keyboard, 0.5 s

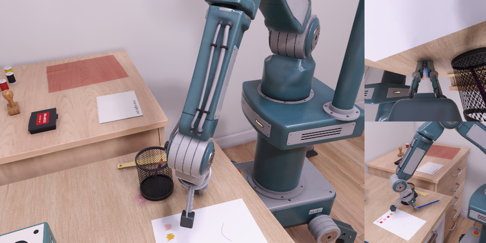R 12 492 480, 6 89 44, -99 -1 14, 6. Camera 506, -2 53 84, 100 4 0

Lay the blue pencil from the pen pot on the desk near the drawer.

> f1 z25
